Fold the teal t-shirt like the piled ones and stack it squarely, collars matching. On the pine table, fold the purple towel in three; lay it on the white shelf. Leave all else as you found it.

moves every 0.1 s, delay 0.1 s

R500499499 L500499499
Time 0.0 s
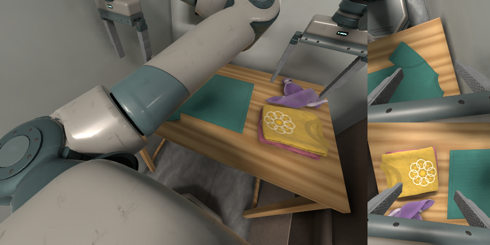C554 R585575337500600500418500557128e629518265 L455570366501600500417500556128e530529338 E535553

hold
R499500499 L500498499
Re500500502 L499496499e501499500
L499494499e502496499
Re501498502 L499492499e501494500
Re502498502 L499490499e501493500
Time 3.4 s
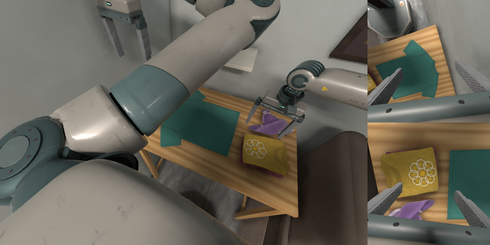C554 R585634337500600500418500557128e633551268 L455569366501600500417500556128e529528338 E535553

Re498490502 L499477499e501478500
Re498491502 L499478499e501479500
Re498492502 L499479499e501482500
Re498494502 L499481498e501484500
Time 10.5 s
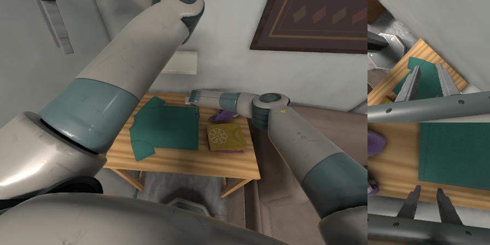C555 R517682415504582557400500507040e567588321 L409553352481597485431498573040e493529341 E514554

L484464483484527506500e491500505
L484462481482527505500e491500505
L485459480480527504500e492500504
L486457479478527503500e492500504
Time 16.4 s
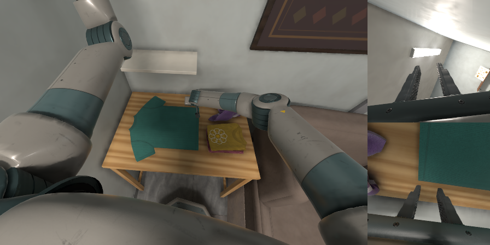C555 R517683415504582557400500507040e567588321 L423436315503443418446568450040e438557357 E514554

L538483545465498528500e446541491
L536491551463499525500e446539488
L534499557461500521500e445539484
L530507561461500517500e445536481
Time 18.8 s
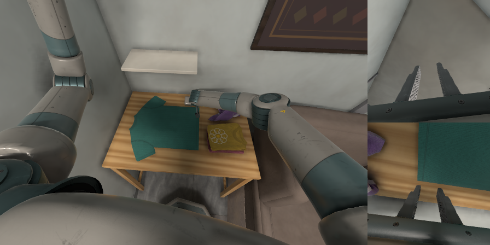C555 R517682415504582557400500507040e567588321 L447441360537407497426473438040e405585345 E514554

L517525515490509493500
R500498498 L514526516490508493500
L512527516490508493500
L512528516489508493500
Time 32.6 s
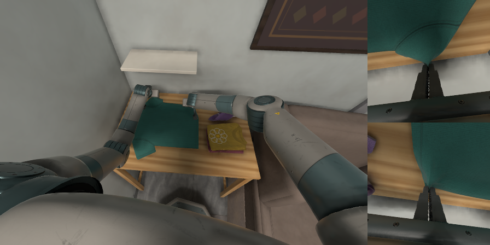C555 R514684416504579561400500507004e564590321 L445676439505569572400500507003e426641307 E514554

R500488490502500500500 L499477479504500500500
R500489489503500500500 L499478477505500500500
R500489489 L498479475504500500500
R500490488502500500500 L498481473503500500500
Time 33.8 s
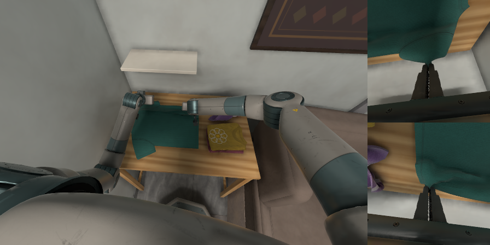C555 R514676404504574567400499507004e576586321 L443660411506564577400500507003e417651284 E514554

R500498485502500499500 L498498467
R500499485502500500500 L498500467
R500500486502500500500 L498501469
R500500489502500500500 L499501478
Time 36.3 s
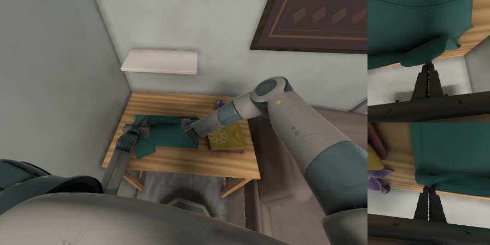C555 R513680389505557582400499507004e563576326 L440673378507545589400500508003e415656236 E514554

R501504493504501499500e478498501 L499512486505500499500
R500504494503501499500 L500512487504500499500
R500503495502502499500 L501509490
R501501497
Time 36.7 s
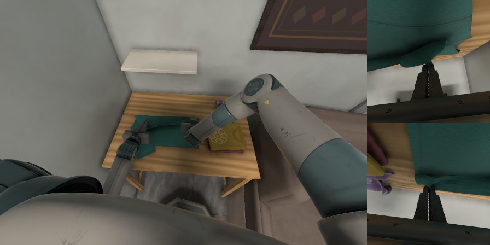C555 R513682387507554584400500508004e557576326 L440677374507541591400500508003e417655230 E514554

hold
L500499499
hold
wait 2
R501496501499499501500 L501491504499500501500
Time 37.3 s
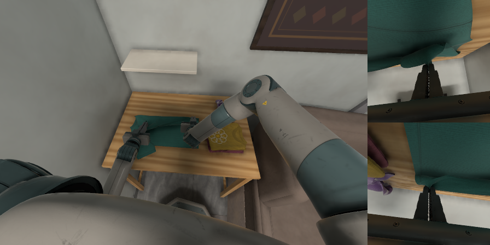C555 R513682387508554584400501508004e557576326 L440677374507541591400500508003e417655229 E514554

R502493503497499501500e512494501 L502484510497500501500
R502490506496499501500e517493501 L502479516495500501500
R502490508495499501500e517493501 L502479519494500500500
R501490510495499501500e514493501 L502480522494500500500
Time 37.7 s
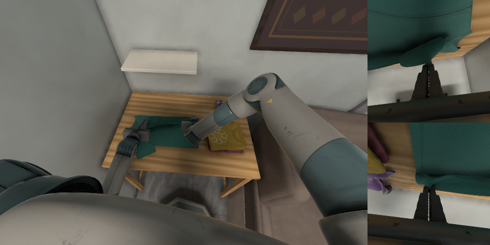C555 R514680389506557582400500507004e561574326 L440672379507545589400500507003e416656237 E514554

R500491511494500501500e511492501 L502482523494500501500
R500492512494500500500e508494501 L502483525494500501500
R500493513494500500500e509496500 L503485527494500501500
R501495514494500501500e512500499 L503486531493500500500
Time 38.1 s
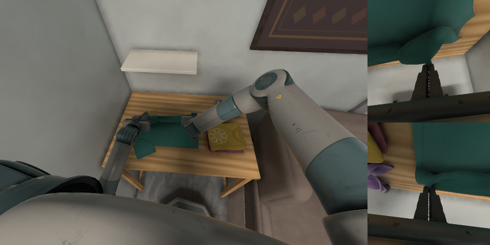C555 R514677393506563578400500507004e564572326 L441667387506551586400500507003e414656250 E514554

R501496516494500501500e513504498 L504487534493500500500
R501497518494500501500e513508497 L505488538493500500500
R501496520494500501500e510508497 L505489541493500501500
R501497521493499501500e503504499 L505490543493500501500
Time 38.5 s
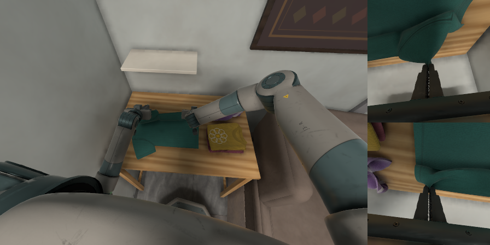C555 R514676399505568573400500508004e568573326 L442663400506558581400500507003e415655268 E514554

R501498521493499501500e495500501 L504493544493500501500
R502500521494500501500e492501501 L504498545
R501501521495500501500e492508500 L505504546496500500500
R501505520495500500500e493515497 L505511546
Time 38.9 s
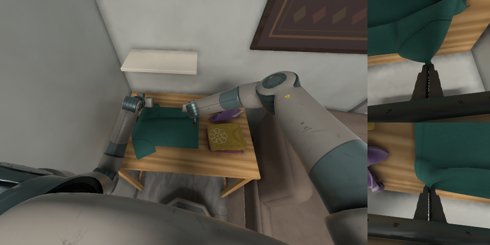C555 R514677407505574567400500507004e567573325 L443663415506563577400500507003e418651286 E514554

R501508519495500500500e489519497 L505516546498500500500
R502510517495500500500 L505520543
R501510515496500501500e486518497 L505522538498500500500
R502510512497500501500e489520496 L504522531497500500500
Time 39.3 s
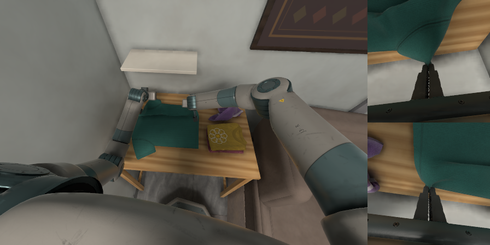C555 R514680413504578563400500507004e564578324 L444669430505565575400500507003e422646298 E514554

R501510509498500501500e490521495 L503522525497500501500
R502511507498500500500e488519495 L503522520496500501500
R501510506498500500500 L503523518496500501500
R501511505498500500500 L502523515496500500500
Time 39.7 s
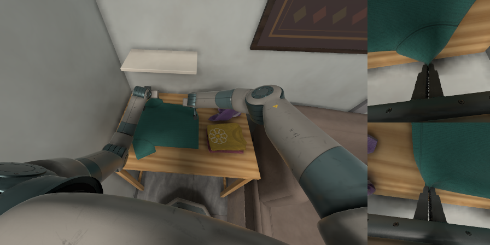C555 R514684416504580560400500507004e561584323 L445677438505569572400500507003e426642306 E514554

R501510504498500500500 L502524513496500500500
R501511502498500500500 L501525509496500500500
R501510501498500500510 L501523506496500501500
R504507500 L501517502
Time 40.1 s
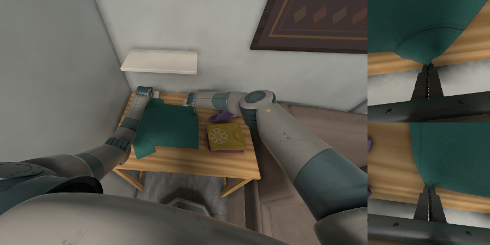C555 R514688418504581558400500507013e557588322 L446686442505572569400500507003e428639311 E514554

R505503499499500500519 L501508501498500500500
R507500498
R508497497500500500497
R507492496500500500490
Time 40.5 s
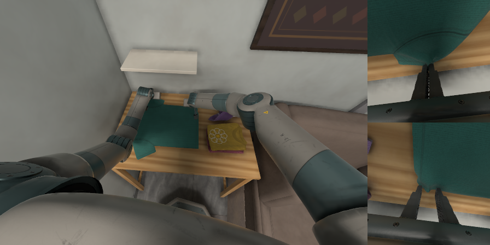C555 R516689418504582557400500507029e557588321 L446688443505573568400500507003e429638312 E514554

R506488494500501501500 L500498498
R504485490499504503510
R503484486497509506500
R503482481495513508500
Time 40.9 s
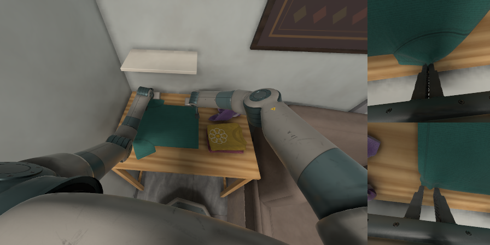C555 R518685416504583556401497511032e562584323 L446688443505573568400500507003e429638312 E514554

R503480478493516510500
R503479477492518511500
R503480476492519512500
R502481478493517511500
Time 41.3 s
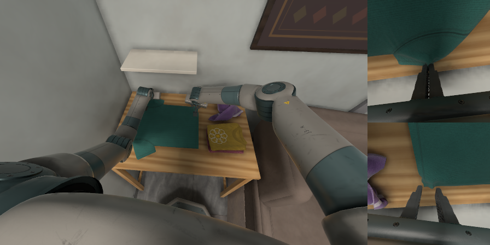C555 R518679409504587548406487531032e569579324 L446688443505573568400500507003e429638312 E514554

R502484480494515509500
R502489486495510506500
hold
hold
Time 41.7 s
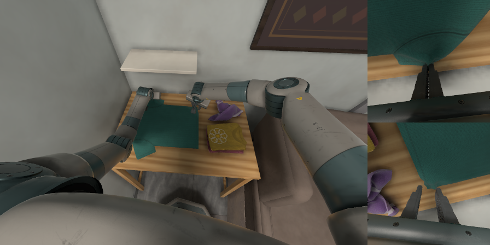C555 R519675404503590543412482544032e573576324 L445688443505573568400500507003e429638312 E514554

hold
hold
R501498498 L502498499 B500500501
R503499496 L504498498501501500500 B502500502
R505499493500501500500 L507498496 B504499505
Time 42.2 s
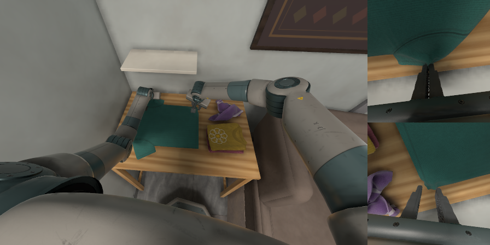C555 R519675404503591542412482545032e574576324 L446688443505573568400500507003e429638312 E514554

R509499491 L510499495500502500500 B507499507
R512499488500502500500 L514499494500502500500 B509499509
R514499485500503500500 L518499492500503500500 B510499511
R515500482500503500500 L520499490500503500500 B512499513
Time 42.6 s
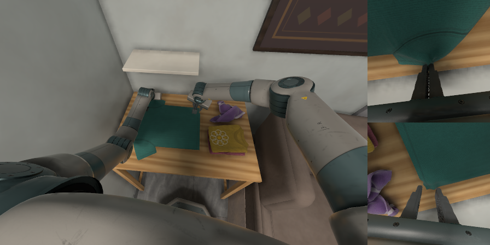C555 R521675402503591542413482546032e577575324 L448688442506573568400500509003e429639312 E514554

R517499480500504500500 L522498488500504500500 B513498514
R517499478500504500500 L524498488500504500500 B514498515
R519499477500504500500 L525498487500504500500 B515498517
R519499476500504500500 L525498486500504500500 B516499517
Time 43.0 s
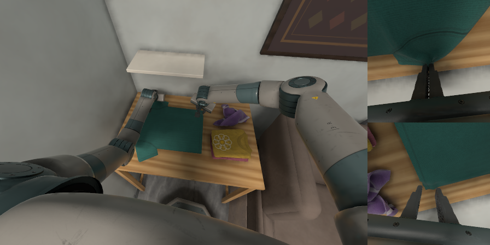C555 R526675396505591542415482549032e584574322 L455688439509573567401500513003e431641309 E514554

R519499476500504500500 L525499486500504500500 B515499517
R519499475500505500500 L526499486500505500500 B515498516
R518498475500504500500 L525498486501505500500 B515498516
R517499476500504500500 L523498486500504500500 B514498515
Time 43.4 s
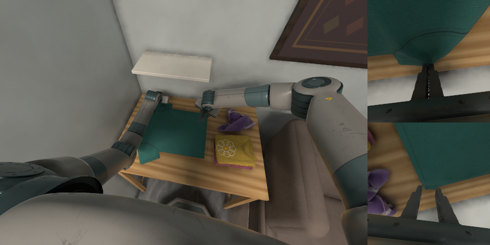C555 R533675387508590542418482554032e593573321 L465688434513573567402500518003e434644306 E514554

R515499478500504500500 L521499487500503500500 B512499513
R513499480 L518498488500503500500 B511499512
R510499482500503500500 L516498489500503500500 B509499510
R509499486 L513498491 B507499508
